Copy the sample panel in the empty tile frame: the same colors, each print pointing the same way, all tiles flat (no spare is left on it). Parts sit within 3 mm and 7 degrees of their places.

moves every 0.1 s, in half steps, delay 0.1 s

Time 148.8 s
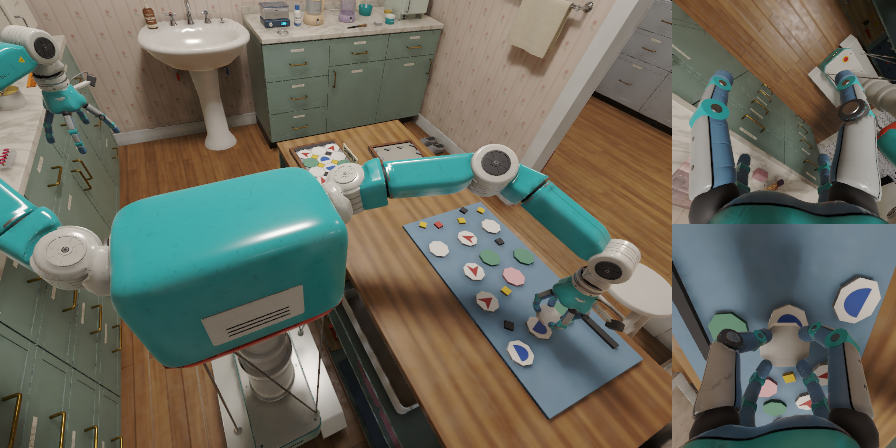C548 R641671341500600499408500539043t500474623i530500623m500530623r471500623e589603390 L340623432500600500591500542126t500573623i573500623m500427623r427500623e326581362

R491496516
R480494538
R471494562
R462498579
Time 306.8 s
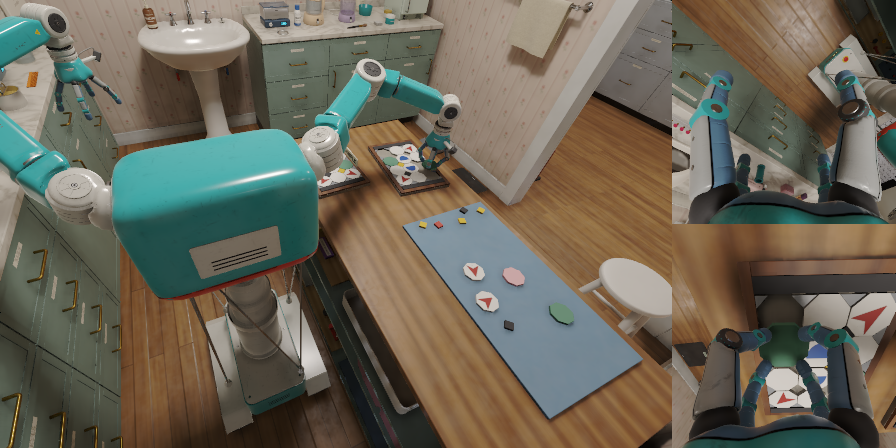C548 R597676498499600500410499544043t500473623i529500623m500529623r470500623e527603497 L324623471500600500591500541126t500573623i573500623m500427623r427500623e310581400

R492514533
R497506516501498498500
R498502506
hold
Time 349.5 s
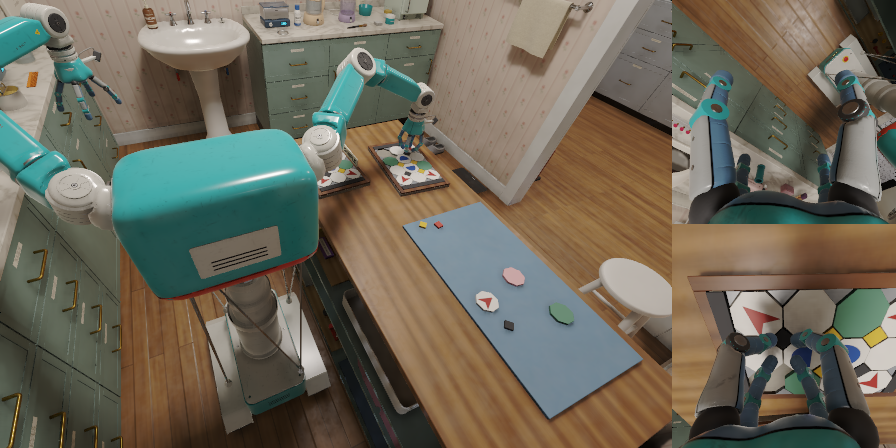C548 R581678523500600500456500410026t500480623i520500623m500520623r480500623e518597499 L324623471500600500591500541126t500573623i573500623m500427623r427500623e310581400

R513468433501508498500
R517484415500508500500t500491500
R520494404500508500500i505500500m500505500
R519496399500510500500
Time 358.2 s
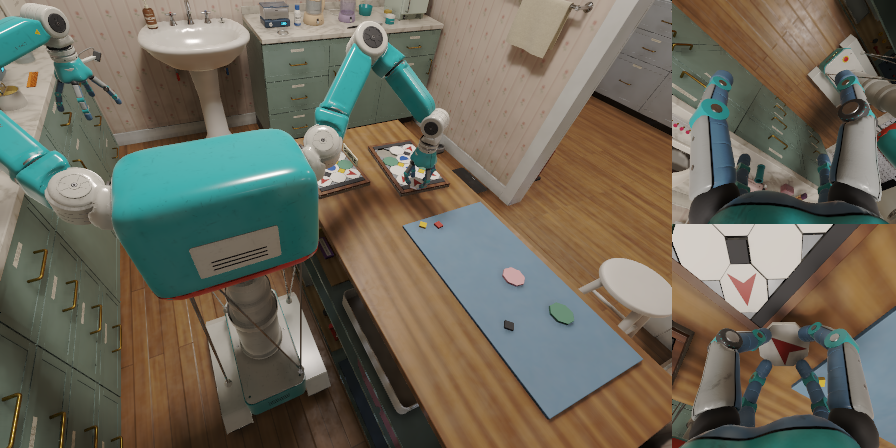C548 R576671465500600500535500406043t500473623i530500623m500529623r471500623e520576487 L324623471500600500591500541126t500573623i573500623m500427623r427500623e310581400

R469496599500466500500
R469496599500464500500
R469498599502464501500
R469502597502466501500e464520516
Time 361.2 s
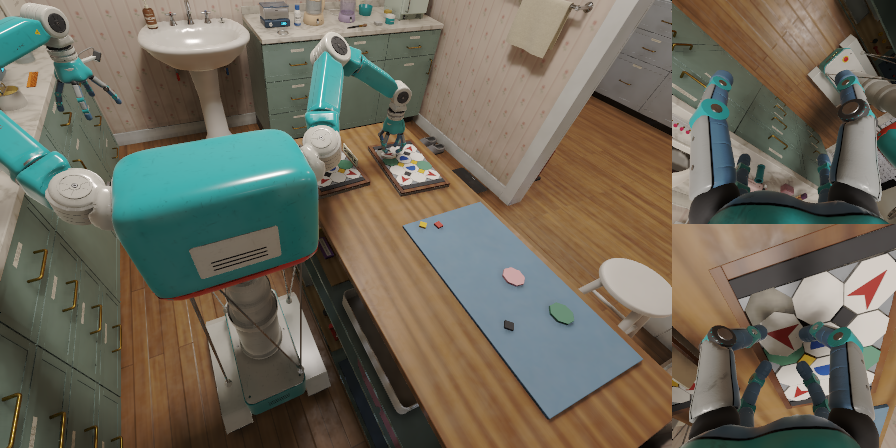C548 R561676517505600495573493432048t500468622i529500621m500529621r471500622e497588499 L324623471500600500591500541126t500573623i573500623m500427623r427500623e310581400

R499498502495530494500
R499500502495530494500
R499500502495530494500
R499498502495530494500
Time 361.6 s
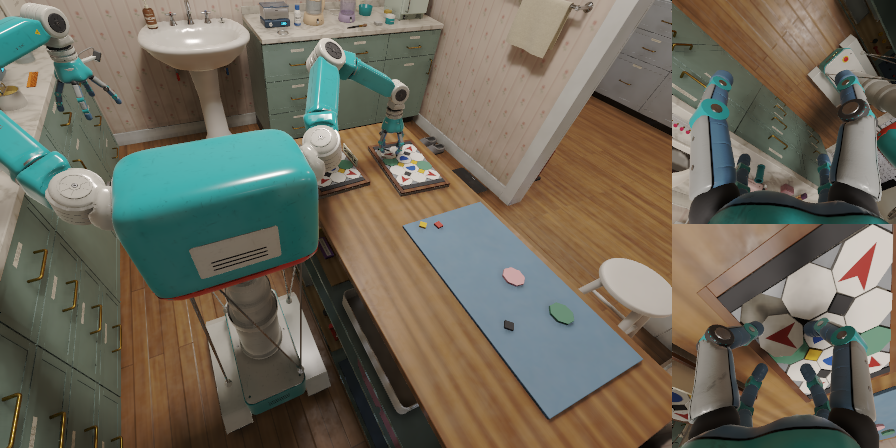C548 R561676517507599490555487418062t500462623i537500623m500538623r463500623e494593501 L324623471500600500591500541126t500573623i573500623m500427623r427500623e310581400

R499498502495530494500
R499500502495530494500
R499500502495530494500
R499498502495530494500
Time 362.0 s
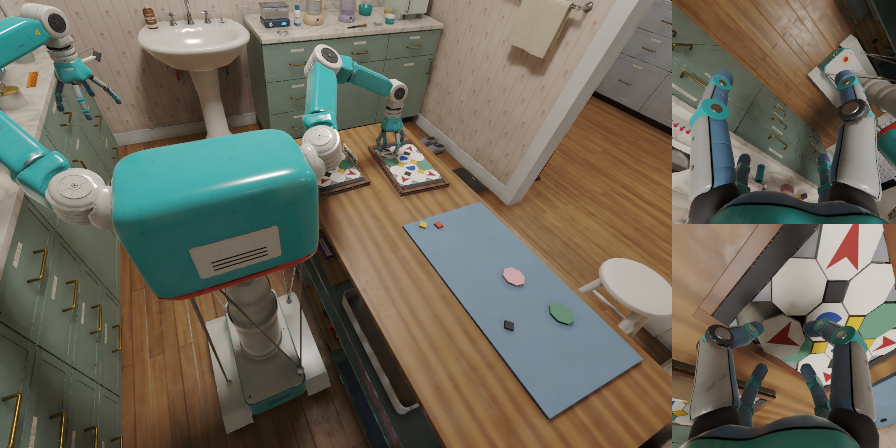C548 R561676518508598484534482408062t500462623i537500623m500538623r463500623e492598502 L324623471500600500591500541126t500573623i573500623m500427623r427500623e310581400

R499498502495528494500
R499498502495528494500
R499498502495530494500
R499500502495530494500
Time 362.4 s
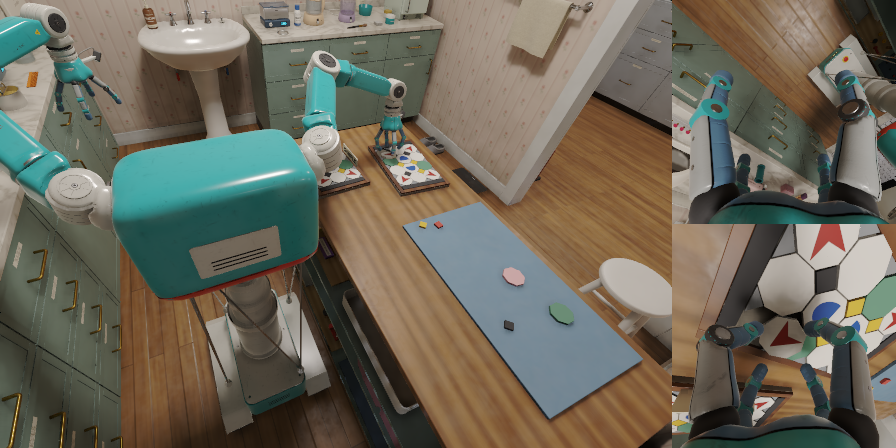C548 R560676518508597479512478403062t500462623i537500623m500538623r463500623e492603504 L324623471500600500591500541126t500573623i573500623m500427623r427500623e310581400

R499500502497528495500
R500498500499518496500
hold
R501498498500500500500
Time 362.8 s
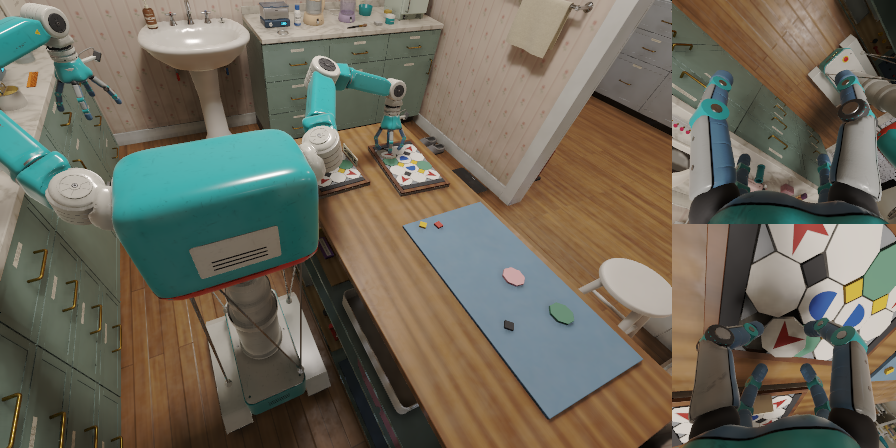C548 R560677519507596475492475403062t500462623i537500623m500538623r463500623e492606504 L324623471500600500591500541126t500573623i573500623m500427623r427500623e310581400

hold
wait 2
R501502496
R502510492
R502518492
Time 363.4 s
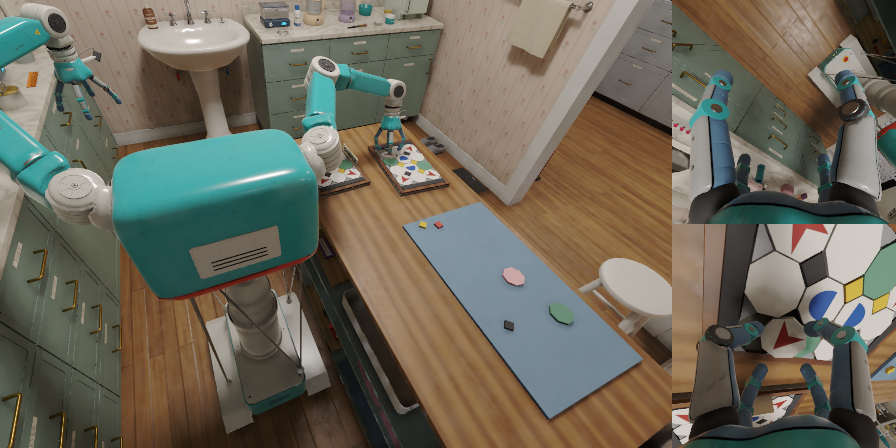C548 R560677519507596475492475403062t500462623i537500623m500538623r463500623e492606504 L324623471500600500591500541126t500573623i573500623m500427623r427500623e310581400

R502520492
R502514494
R501506496
hold
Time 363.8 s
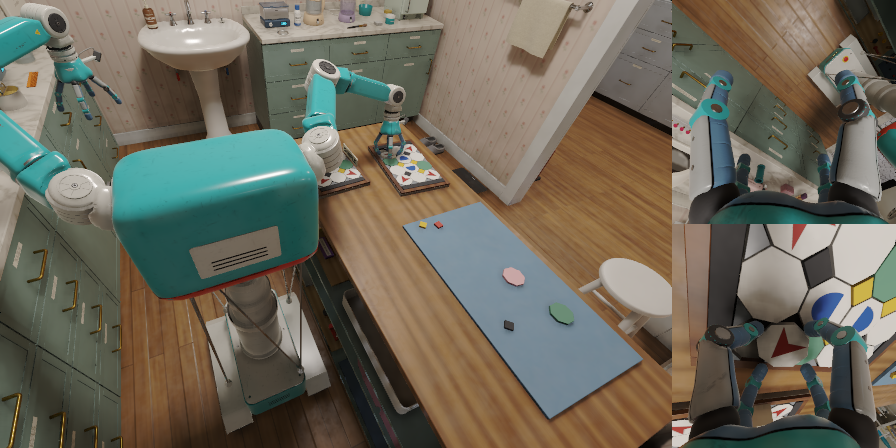C548 R561681517507596475492475403062t500462623i537500623m500538623r463500623e492608505 L324623471500600500591500541126t500573623i573500623m500427623r427500623e310581400

R501498498
Rt500504500i496500500m500496500r504500500
Rt500512500i488500500m500488500r512500500
Ri488500500
Rt500501499i497500499m500497499r502500499
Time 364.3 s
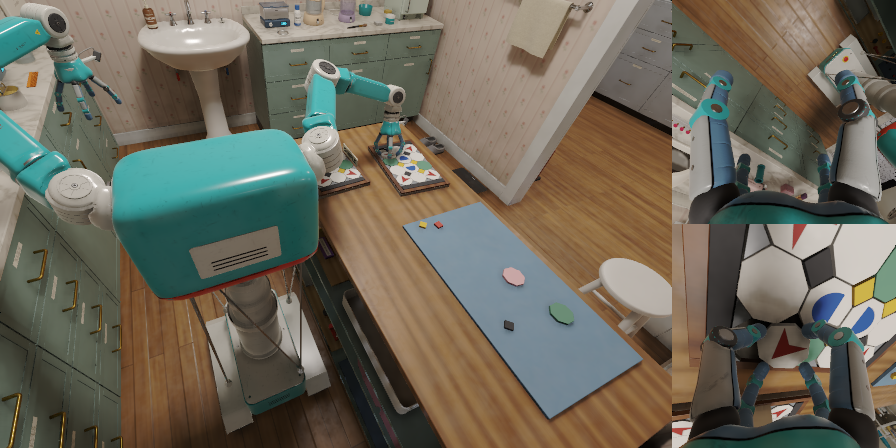C548 R561681517507596475492475403052t500468623i533500624m500533623r467500623e492609505 L324623471500600500591500541126t500573623i573500623m500427623r427500623e310581400

Rt500502498i493500497m500494497r506500497
Rt500506498i488500496m500488497r511500497
Rt500509498i488500497m500488497r512500497
Rt500508499i486500497m500487497r513500497
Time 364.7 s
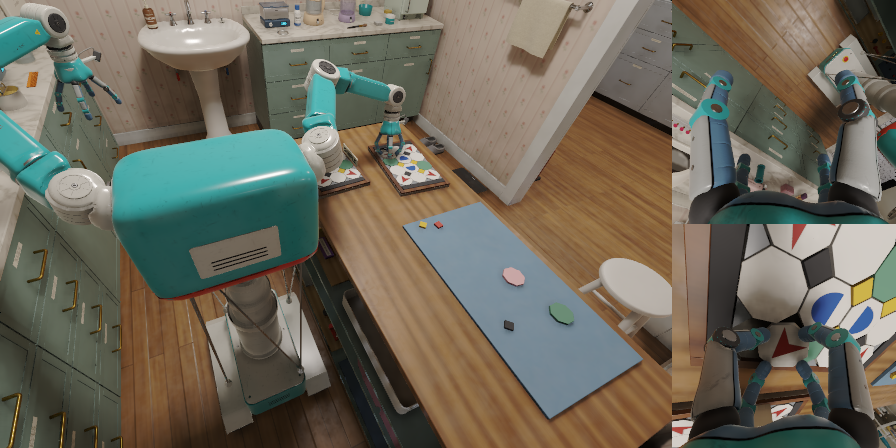C548 R561681517507596475492475403044t500472622i529500623m500529622r470500622e492608505 L324623471500600500591500541126t500573623i573500623m500427623r427500623e310581400

R501502498499500502500t500509498i485500496m500486496r515500496
Rt500510497i484500495m500485495r516500495
R501502498i483500493m500483494r517500494
Rt500511496i481500493m500482494r519500494
Rt500512495i480500492m500481493r520500493
Rt500513495i479500492m500479492r521500492
Rt500514494i477500491m500478491r523500491
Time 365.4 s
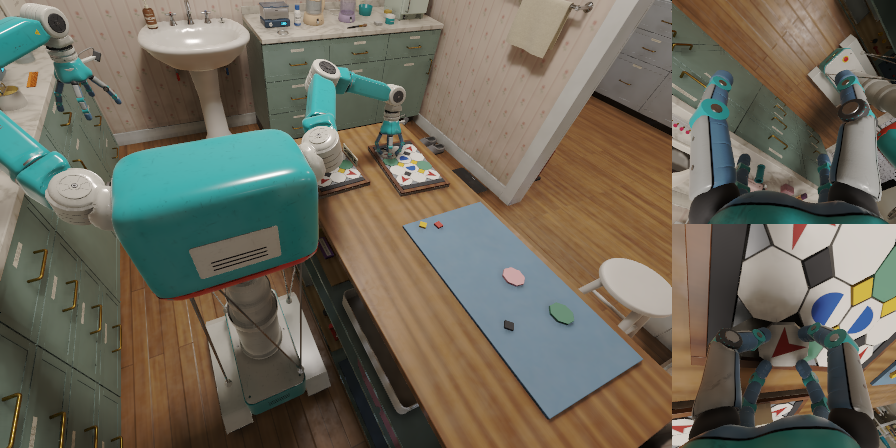C548 R561681518507596474492475404043t500472623i529500623m500529623r470500623e492608505 L324623471500600500591500541126t500573623i573500623m500427623r427500623e310581400

R501500498t500515494i476500490m500477490r524500490
R501494498t500516493i475500489m500476489r525500489
R501488498502500501500t500517493i474500488m500474489r526500489
R501484496510500503500t500518493i472500488m500473488r528500488
R501486496517498505500t500519492i471500487m500472487r529500487
R501488496521498506500t500520491i470500485m500471486r530500486
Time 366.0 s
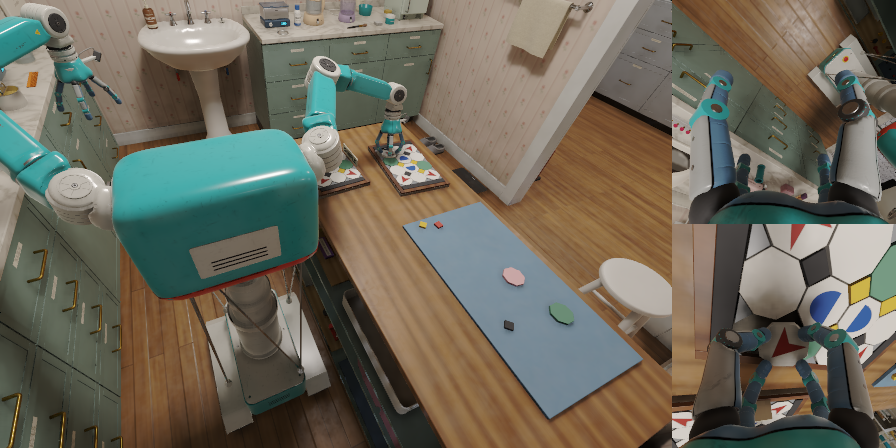C548 R561679517505598479493479402043t500472623i529500623m500529623r470500623e492606504 L324623471500600500591500541126t500573623i573500623m500427623r427500623e310581400

R501490496523500507500i469500485m500470485r531500485
R501490496523500507500t500521490i468500483m500469484r532500484
R501490496521498506500t500522489i467500482m500468483r533500483
R501492498514500502500
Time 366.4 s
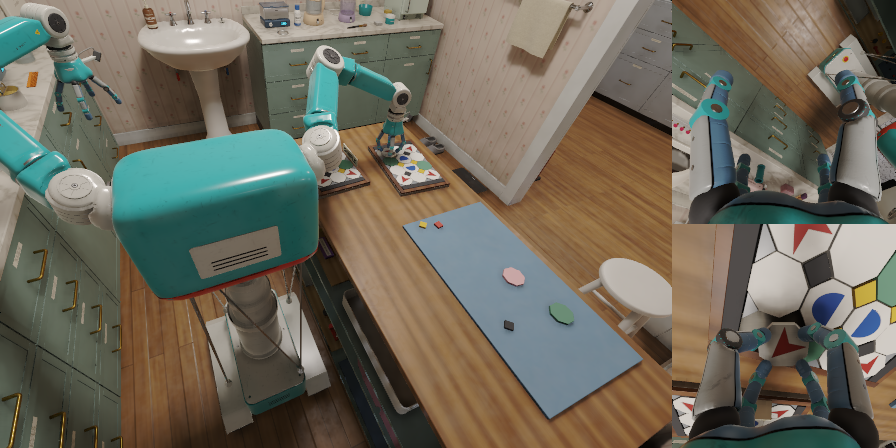C548 R560678517501600496494496400043t500472623i529500623m500529623r470500623e494598502 L324623471500600500591500541126t500573623i573500623m500427623r427500623e310581400

hold
R500496500500500500500
hold
hold
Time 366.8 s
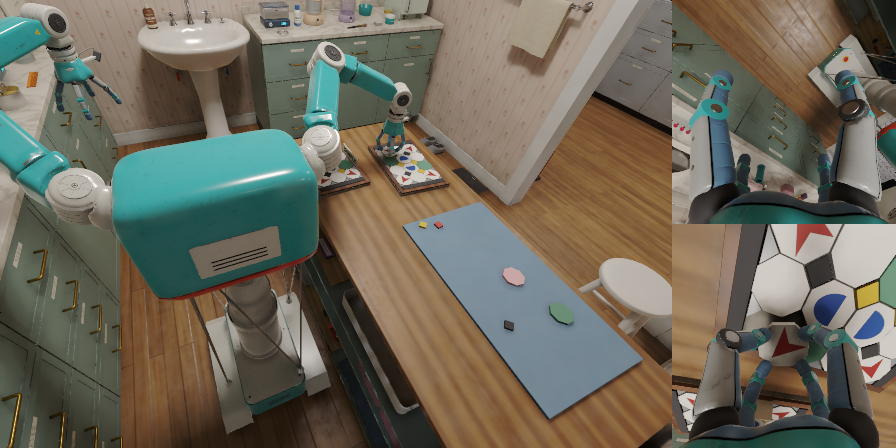C548 R560677518500600500494500400043t500472623i529500623m500529623r470500623e495595502 L324623471500600500591500541126t500573623i573500623m500427623r427500623e310581400

R499496504500510500500
R493494508500522500500
R489496516500528500500
R488498519502532501500
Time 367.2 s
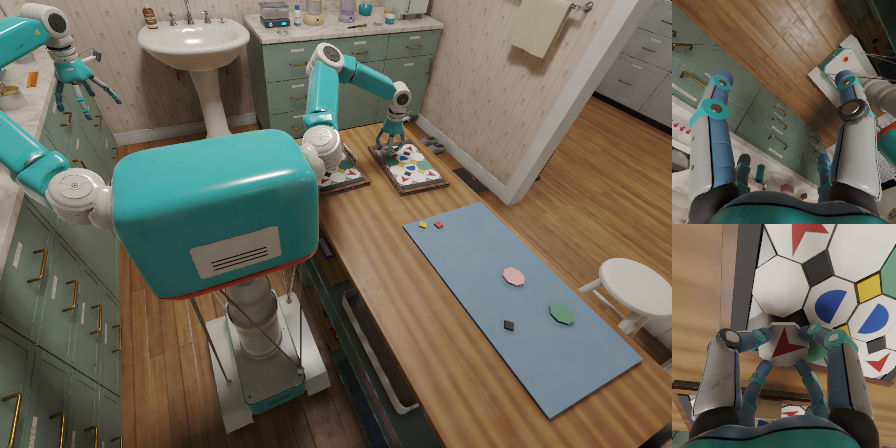C548 R559677519500600500483500401043t500472623i529500623m500529623r470500623e494596502 L324623471500600500591500541126t500573623i573500623m500427623r427500623e310581400

R489506516502532501500
R493512510500528500500
R496510507500520500500
R497506503500512500500
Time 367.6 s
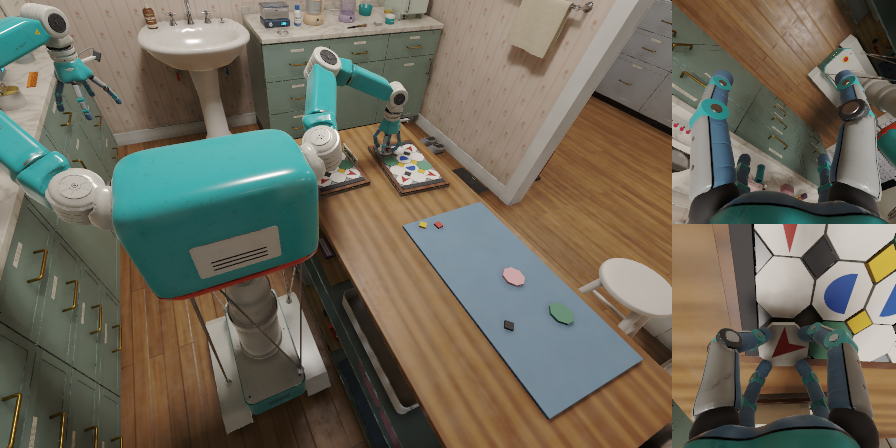C548 R557679523500600500462500407043t500472623i529500623m500529623r470500623e492599503 L324623471500600500591500541126t500573623i573500623m500427623r427500623e310581400

R498502499500506500500
hold
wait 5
R501498498
R501500496500502500500
